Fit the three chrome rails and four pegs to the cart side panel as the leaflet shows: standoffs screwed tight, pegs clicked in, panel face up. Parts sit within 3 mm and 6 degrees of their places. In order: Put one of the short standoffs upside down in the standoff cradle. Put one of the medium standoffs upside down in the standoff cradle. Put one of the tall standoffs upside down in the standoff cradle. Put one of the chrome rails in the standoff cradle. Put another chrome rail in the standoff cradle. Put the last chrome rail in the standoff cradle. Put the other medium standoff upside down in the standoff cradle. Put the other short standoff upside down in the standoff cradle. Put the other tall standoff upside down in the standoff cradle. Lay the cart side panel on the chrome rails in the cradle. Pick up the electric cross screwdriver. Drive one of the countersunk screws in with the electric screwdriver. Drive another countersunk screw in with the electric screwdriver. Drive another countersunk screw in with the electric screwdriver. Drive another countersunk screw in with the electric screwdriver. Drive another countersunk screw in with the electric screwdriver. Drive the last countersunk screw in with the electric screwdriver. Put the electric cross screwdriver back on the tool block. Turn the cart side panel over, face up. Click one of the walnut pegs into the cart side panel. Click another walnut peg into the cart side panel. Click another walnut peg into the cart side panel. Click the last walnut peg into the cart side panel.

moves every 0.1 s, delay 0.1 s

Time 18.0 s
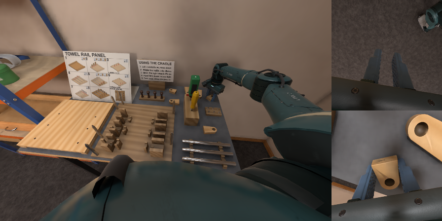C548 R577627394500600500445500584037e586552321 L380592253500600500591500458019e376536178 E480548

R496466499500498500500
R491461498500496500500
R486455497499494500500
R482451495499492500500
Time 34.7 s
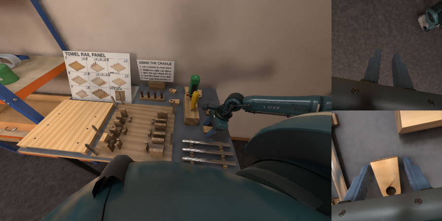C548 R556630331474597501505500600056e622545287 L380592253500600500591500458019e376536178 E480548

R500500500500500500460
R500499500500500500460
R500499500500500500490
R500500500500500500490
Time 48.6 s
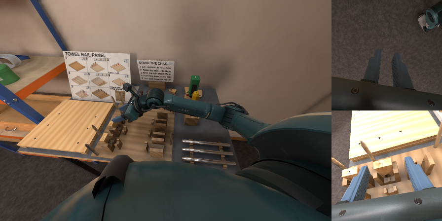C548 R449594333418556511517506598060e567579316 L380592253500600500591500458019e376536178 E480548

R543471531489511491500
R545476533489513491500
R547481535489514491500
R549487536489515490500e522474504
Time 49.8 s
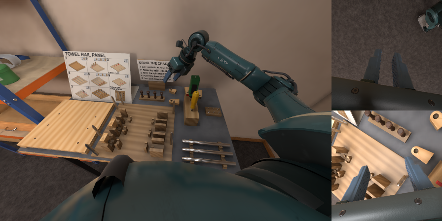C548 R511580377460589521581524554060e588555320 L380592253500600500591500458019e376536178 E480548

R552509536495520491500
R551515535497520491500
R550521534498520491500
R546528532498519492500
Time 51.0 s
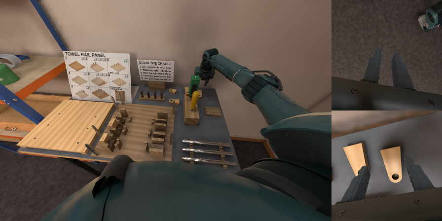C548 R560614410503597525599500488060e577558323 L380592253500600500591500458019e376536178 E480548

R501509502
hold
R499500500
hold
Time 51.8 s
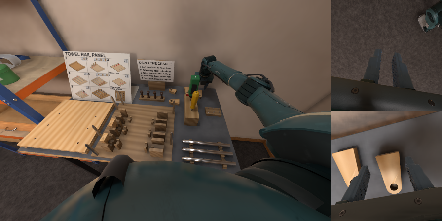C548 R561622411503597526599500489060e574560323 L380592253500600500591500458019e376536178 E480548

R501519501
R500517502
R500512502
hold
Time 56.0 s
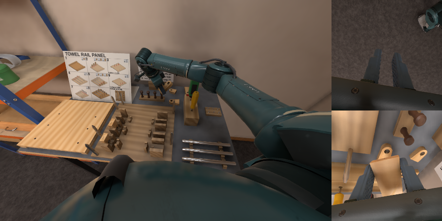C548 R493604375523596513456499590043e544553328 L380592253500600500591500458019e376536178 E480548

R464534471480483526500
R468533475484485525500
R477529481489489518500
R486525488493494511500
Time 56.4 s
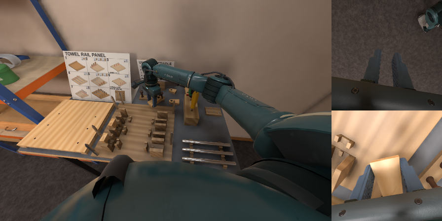C548 R478618363488599488434501575043e545563325 L380592253500600500591500458019e376536178 E480548

R492523494497497506500
R497522497499499502500
R499514499
hold
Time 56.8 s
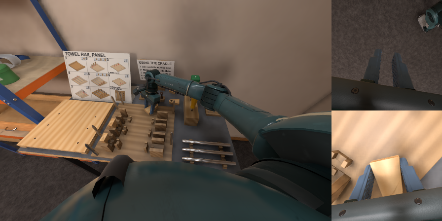C548 R475627360482597482431500572043e544567324 L380592253500600500591500458019e376536178 E480548

R500501500
hold
R500501500500500500516
hold
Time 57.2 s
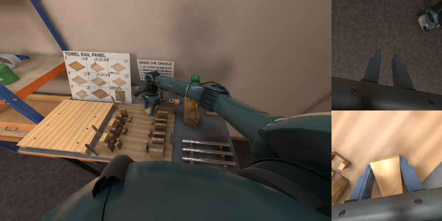C548 R475627361481597483431500572047e544567324 L380592253500600500591500458019e376536178 E480548

hold
hold
R501499500
R501493501
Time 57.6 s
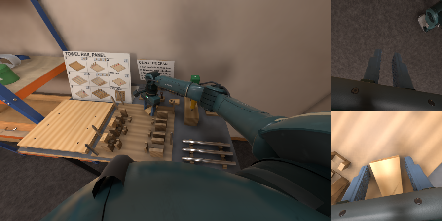C548 R475627361481597483431500572059e544567324 L380592253500600500591500458019e376536178 E480548

R501487502
R501484502
R501486501502500498504
R501488500511500488500
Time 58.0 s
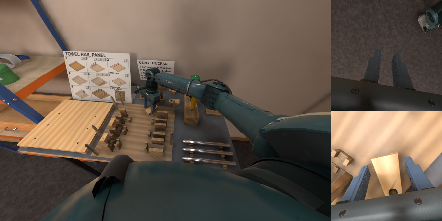C548 R475622361482597484431500573059e545565325 L380592253500600500591500458019e376536178 E480548

R499490499520500478500
R498490498525499474500
R498491499525499474500
R497496498518500481500
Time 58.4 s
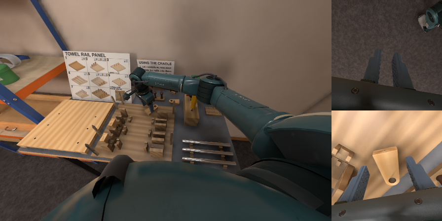C548 R475618361517597516431500572063e536558325 L380592253500600500591500458019e376536178 E480548

R495501496510500490500
R497503496
R498502498
hold
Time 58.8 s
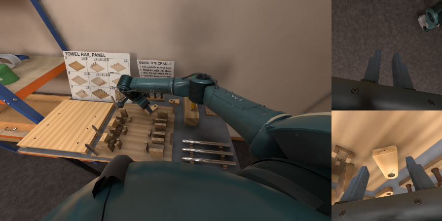C548 R474618360525594525431500572063e531558324 L380592253500600500591500458019e376536178 E480548

hold
R501510500
R501520500
R501523500
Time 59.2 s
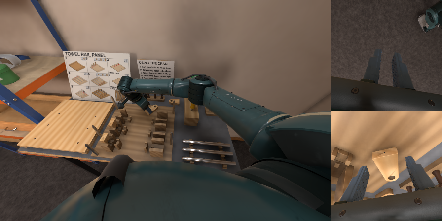C548 R474622360525594524431500572063e531560323 L380592253500600500591500458019e376536178 E480548

R501519500
R500511500
R500504500
R499500500500500500460
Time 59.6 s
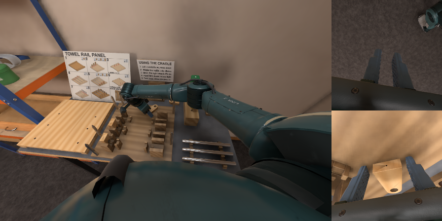C548 R474627360525594524431500572063e530562322 L380592253500600500591500458019e376536178 E480548

R500500500500500500460
R500500500500500500460
R500500500500500500460
R500500500500500500490
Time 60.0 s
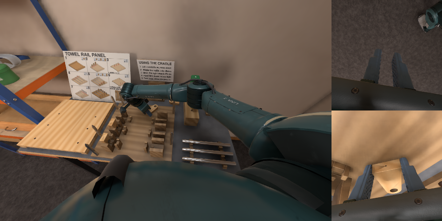C548 R474627360526594524431500572044e530562322 L380592253500600500591500458019e376536178 E480548

R500500500500500500490
R500500500500500500490
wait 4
R499487499e502498501
R497475498500501503500
R493472496502506515500
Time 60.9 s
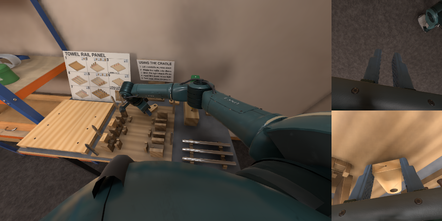C548 R473622359524594524431499572044e531561323 L380592253500600500591500458019e376536178 E480548

R489476494502511529500
R487480493501514537500
R486482493498515540500
R485483492495515540500
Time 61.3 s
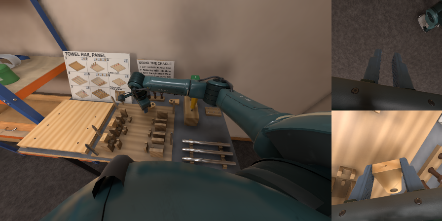C548 R468613356482595525454469583044e551564325 L380592253500600500591500458019e376536178 E480548

R485482492492514540500
R486482491489513539500
R487481491487511539500
R486480490484509539500
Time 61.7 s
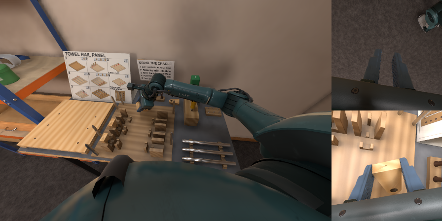C548 R462606353436574520491467594044e568575319 L380592253500600500591500458019e376536178 E480548

R486479489482507538500
R486478488480504537500
R486478487480502535500
R486489490487502522500
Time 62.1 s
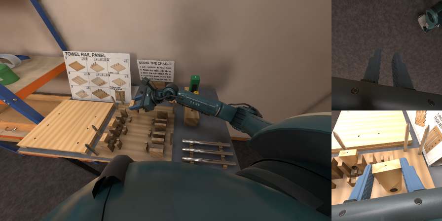C548 R456597348407535510509495599044e575585309 L380592253500600500591500458019e376536178 E480548

R486501493496501509500
R491505495
R497503498
hold
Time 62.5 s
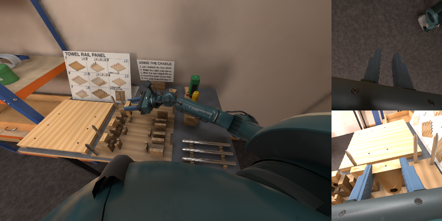C548 R453597346404528510510500599044e573589307 L380592253500600500591500458019e376536178 E480548

hold
R490501501
R480502503
R475504503
R476505503
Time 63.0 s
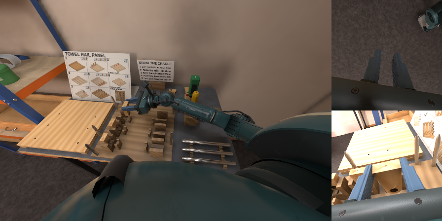C548 R447598346405528510510500600044e566589309 L380592253500600500591500458019e376536178 E480548

R481509503
R487513502
R491515501
R493513501
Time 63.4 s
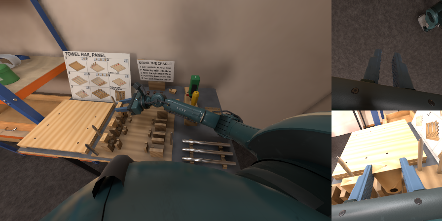C548 R440602347405528510510500600044e559591308 L380592253500600500591500458019e376536178 E480548

R496511501
R499509501
R500509501
R500508501
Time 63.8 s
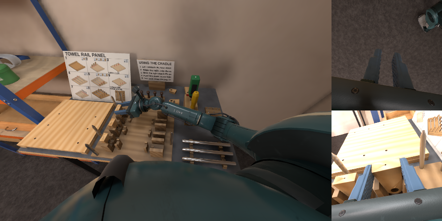C548 R438607347404528509510500600044e557592307 L380592253500600500591500458019e376536178 E480548

R500506501500501500500
hold
hold
hold
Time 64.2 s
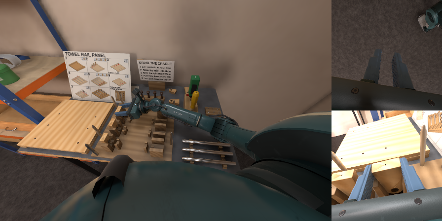C548 R438608347405528510510501599044e557593307 L380592253500600500591500458019e376536178 E480548

R501500502500500500515
R501500502500500500510
R500500500
hold
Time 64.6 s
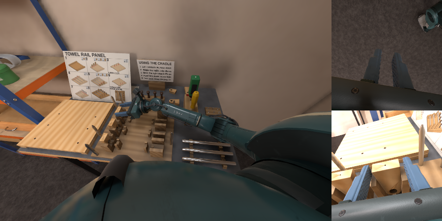C548 R438608348405528510510501599054e557593307 L380592253500600500591500458019e376536178 E480548

R502496499
R507489499
R510483499
R510482499
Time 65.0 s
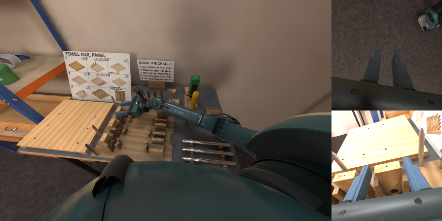C548 R441604347405528510510500599054e560591308 L380592253500600500591500458019e376536178 E480548

R508484499
R504484500
R501484500
R499485500
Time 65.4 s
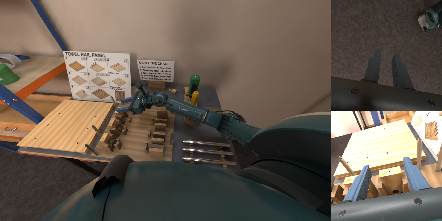C548 R443597347405528510511500599054e563589310 L380592253500600500591500458019e376536178 E480548

R500490500
R500495500
hold
hold
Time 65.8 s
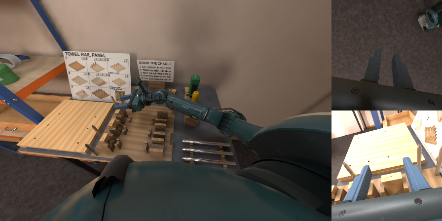C548 R443595347405528510510501599054e563588310 L380592253500600500591500458019e376536178 E480548

hold
B501502497
B502507493
B503512487
B504517482
B505522477
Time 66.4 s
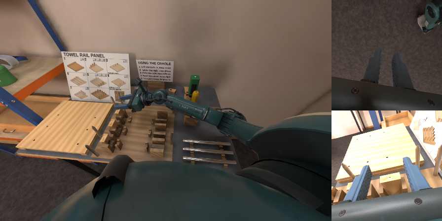C548 R443595347405528510510501599054e563588310 L380592253500600500591500458019e375536179 E480548

B506526472
B507529468
B508531465
B509534463
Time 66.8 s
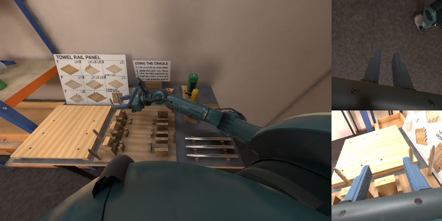C548 R443595347405528510510501599054e563588309 L380592253500600500591500458019e374536180 E480548

B509536461
B510537460
B510538459
B510538459
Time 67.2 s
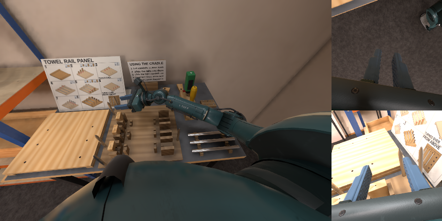C548 R443595347405528510510501599054e563588309 L380592253500600500591500458019e373536180 E480548

B509537460
B509534462
B509532464
B508530467
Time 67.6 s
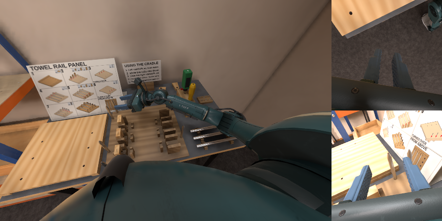C548 R443595347405528510510501599054e563588310 L380592253500600500591500458019e374536180 E480548

B507527471
B505522476
B504518480
B503514485
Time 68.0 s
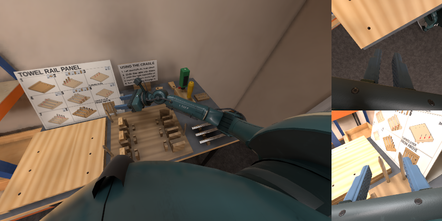C548 R443595347405528510510501599054e563588310 L380592253500600500591500458019e375536179 E480548

B502509490
hold
hold
hold
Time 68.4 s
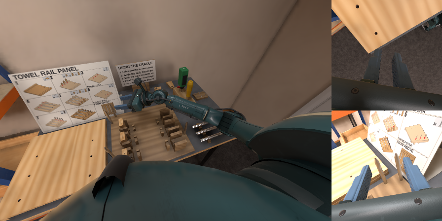C548 R443595347405528510510501599054e563588310 L380592253500600500591500458019e376536178 E480548

hold
hold
R517502500501500496479
R535503499502499492500
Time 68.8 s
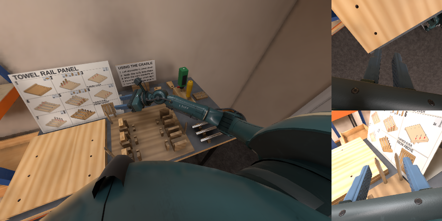C548 R445595347405530510510500599050e566587311 L380592253500600500591500458019e376536178 E480548

R551505498503498487500
R558506498503497483500
R562506499504497480500
R563506498504496479500
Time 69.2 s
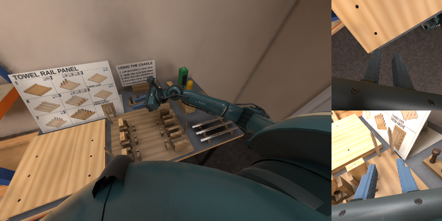C548 R469597347414550509507493600033e584579311 L380592253500600500591500458019e376536178 E480548

R564507498503495477500
R565507498503494476500
R566507498503494475500
R566507498503493475500
